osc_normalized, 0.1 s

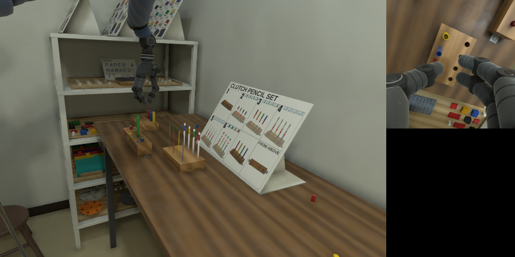R 780 216 145, -6 -5 -100, -98 -16 7, 20, tips 0 -22 176, 15 21 178, -15 20 178. Base. Camera 178 -846 412, 62 72 -32, 77 -64 5

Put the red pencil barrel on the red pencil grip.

[0.039, 0.055, -0.018, 0.005, -0.004, -0.001, 0.73, 0.000, 0.000, 0.000, 0.000, 0.000, 0.000, 0.000, 0.000, 0.000, 0.000, 0.000, 0.000]
